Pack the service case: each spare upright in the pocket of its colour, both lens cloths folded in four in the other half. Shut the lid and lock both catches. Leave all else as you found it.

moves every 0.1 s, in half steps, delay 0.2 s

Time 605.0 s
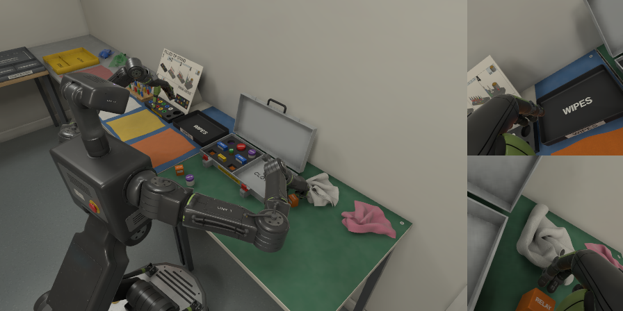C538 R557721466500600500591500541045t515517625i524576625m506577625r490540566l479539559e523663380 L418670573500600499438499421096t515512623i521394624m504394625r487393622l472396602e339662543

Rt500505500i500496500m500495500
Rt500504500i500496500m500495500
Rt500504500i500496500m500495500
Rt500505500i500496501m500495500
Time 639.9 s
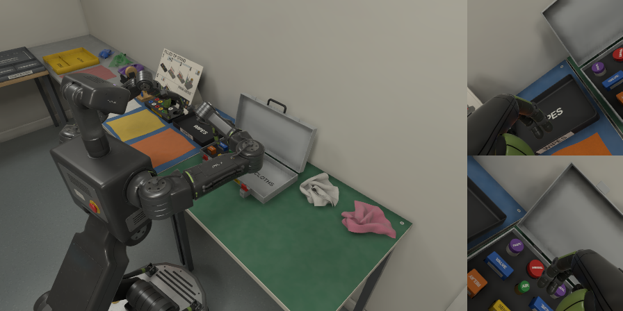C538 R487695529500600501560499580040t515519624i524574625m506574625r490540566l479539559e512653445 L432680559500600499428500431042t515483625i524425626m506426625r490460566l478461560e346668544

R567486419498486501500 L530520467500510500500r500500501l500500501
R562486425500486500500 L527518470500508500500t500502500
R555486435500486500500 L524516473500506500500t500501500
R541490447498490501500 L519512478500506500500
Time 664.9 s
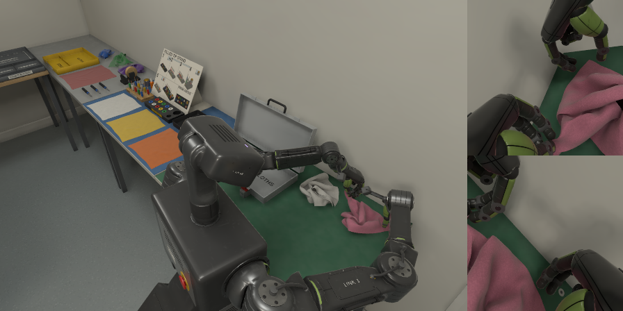C538 R637722436500600499559501581038t515521624i524573625m507574625r490540566l479539560e590666348 L612718463500600499400500501000t517451622i523438624m504448624r490457556l478458551e512680469

hold
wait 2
R498498499
R498502499
R498506499
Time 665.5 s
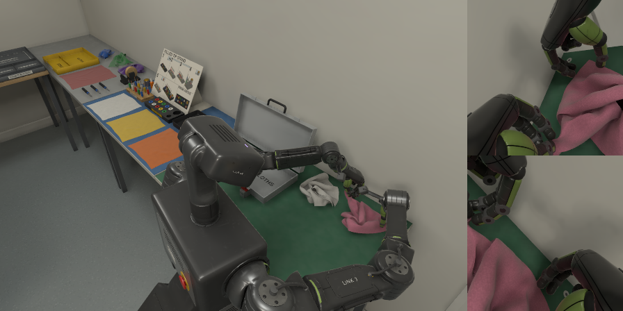C538 R636723438500600499560501580039t515520624i524573625m507574625r490540566l479539560e589667349 L612718463500600499400500501000t517451622i523438624m504448624r490457556l478458551e512680469

R498508499502500499500
R498508499
R498510499
R498510499
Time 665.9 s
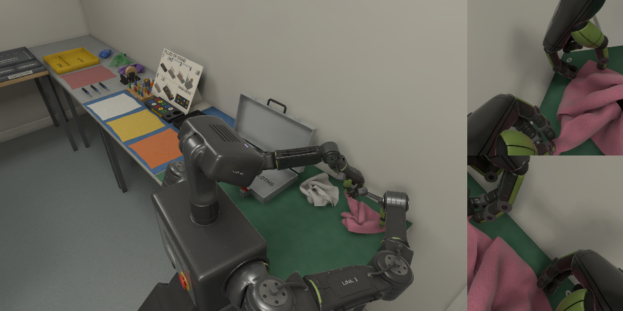C538 R636725438500600500560500580039t515520624i524573625m507574625r490540566l479539560e589668349 L612718463500600499400500501000t517451622i523438624m504448624r490457556l478458551e512680469

R498508499
R498508499
R498508499
R497508497
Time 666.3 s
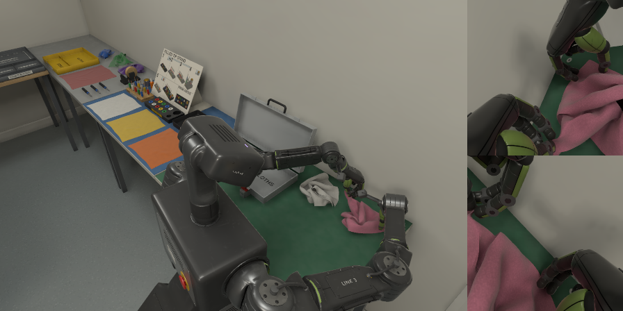C538 R636727438500600500560500580039t515520624i524573625m507574625r490540566l479539560e589669349 L612718463500600499400500501000t517451622i523438624m504448624r490457556l478458551e512680469

R497498497i499501500
hold
Rt500499501m499500500
hold
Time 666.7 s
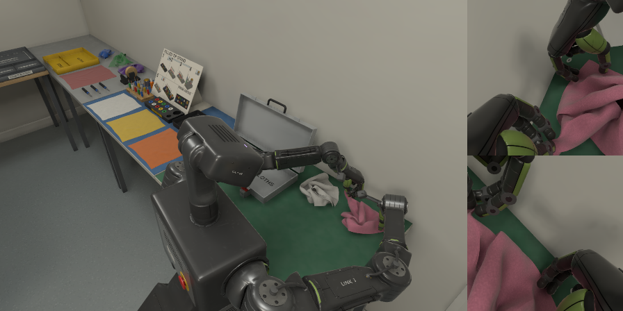C538 R636727438501600500560500580039t515520624i524574625m507574625r490540566l479539560e589669349 L612718463500600499400500501000t517451622i523438624m504448624r490457556l478458551e512680469

hold
R499498498
hold
R498500499t500499500m501500500
R497504497i501500500
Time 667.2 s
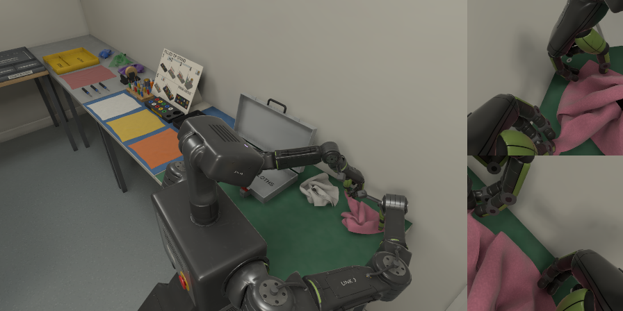C538 R636727438500600500560500580039t515520625i523574625m506574625r490540566l479539560e589669349 L612718463500600499400500501000t517451622i523438624m504448624r490457556l478458551e512680469

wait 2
R498504499
Rt499498500
Ri500500501m499500500
hold
Rt499504500i500495500m500495500
